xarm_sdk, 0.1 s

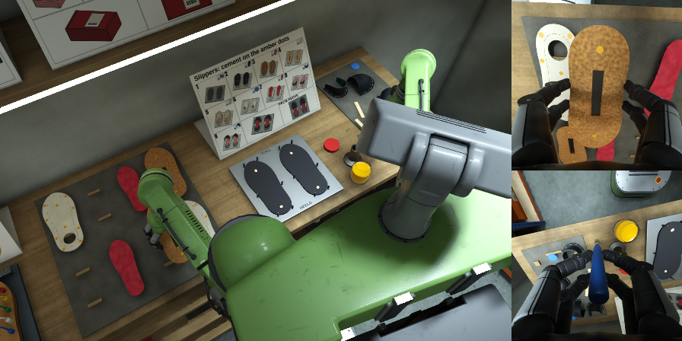R 477 -375 180, 1 1 -100, -2 100 0, 9, tips 18 -11 146, 18 14 146, -18 6 145, -18 -4 145. L 413 326 82, 0 1 -100, -20 98 1, 74, tips 18 46 147, 18 -44 147, -18 -49 147, -18 48 146. Base. Camera -146 271 1192, 51 -18 -84, -33 -94 0
right.set_servo_cartesian([477.1, -375.5, 180.0, 179.7, 0.4, -179.1])
right.set_gripper_position(61)
right.move_thumb(18.4, -10.9, 146.2)
right.move_index(18.4, 14.1, 145.9)
right.move_middle(-18.4, 6.5, 145.4)
right.move_ring(-18.4, -3.7, 145.4)
left.set_servo_cartesian([413.1, 325.6, 81.6, 179.2, 0.1, -168.7])
left.set_gripper_position(496)
left.move_thumb(17.9, 45.5, 146.9)
left.move_index(18.4, -44.0, 146.7)
left.move_middle(-18.4, -49.1, 146.7)
left.move_ring(-18.4, 47.9, 146.4)
base.move(0.0, 0.0, 0.0)

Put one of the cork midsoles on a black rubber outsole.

right.set_servo_cartesian([470.8, -387.6, 182.2, 180.1, 0.2, -179.4])
right.set_gripper_position(0)
right.move_thumb(18.4, 4.9, 138.3)
right.move_index(18.4, -9.8, 134.9)
right.move_middle(-18.4, -15.5, 133.5)
right.move_ring(-18.4, 18.0, 132.5)
left.set_servo_cartesian([426.8, 270.9, 84.2, 179.9, 0.0, -168.7])
left.set_gripper_position(395)
left.move_thumb(18.0, 28.4, 145.4)
left.move_index(18.4, -17.9, 142.6)
left.move_middle(-18.4, -23.5, 144.5)
left.move_ring(-18.4, 19.5, 143.2)
base.move(0.0, -0.2, 0.0)
